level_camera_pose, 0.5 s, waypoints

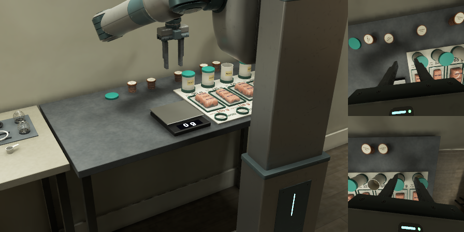R 345 621 1872, 0 100 0, 94 0 33, 58. L -10 623 1655, 0 100 0, 88 0 48, 58. Base. Camera 761, -1 47 88, 100 1 0
R586655718500600500594500533058 L498656664500600500588500548058 B500500500

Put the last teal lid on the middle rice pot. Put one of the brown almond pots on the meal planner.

R537667722500600500600501507064 L449666658500600500588500548080
